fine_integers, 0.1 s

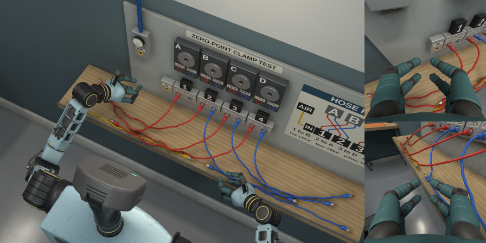R 458 -184 65, 43 79 -42, 88 -48 0, 17, tips 19 -17 131, 19 16 131, -19 17 131, -19 -17 131. L 596 253 175, 77 -36 -53, -43 -90 0, 17, tips 19 17 131, 19 -16 131, -19 -16 131, -19 17 131. Base. Camera -240 -322 1559, 48 22 -85, 44 -90 2
45818,-18377,6503,-19542,-11537,-12390,1683,1857,-1664,13097,1857,1640,13095,-1857,1689,13065,-1857,-1668,13111,59565,25338,17466,25127,-5721,13927,1686,1857,1658,13100,1857,-1648,13079,-1857,-1636,13099,-1857,1695,13089,0,0,0

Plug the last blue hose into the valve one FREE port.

46171,-15723,5547,-17789,-13101,-11446,1684,1858,-1665,13095,1857,1655,13087,-1857,1734,13082,-1857,-1742,13161,59567,25338,17472,25113,-5719,13928,1676,1857,1659,13097,1857,-1646,13074,-1857,-1632,13102,-1857,1740,13082,1,16,1
